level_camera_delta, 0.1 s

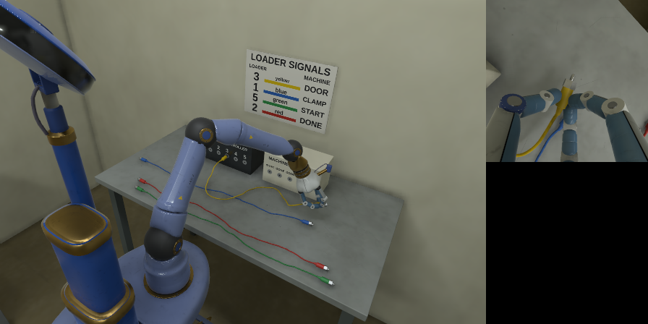R 309 791 920, 50 86 -8, -27 7 -96, 8, tips 0 -16 145, 6 7 142, -6 8 142. Base. Camera 874, 2 55 83, 100 -3 0

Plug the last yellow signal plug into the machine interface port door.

R480494513499480501502t500526484i488480486m516481484 B500500500
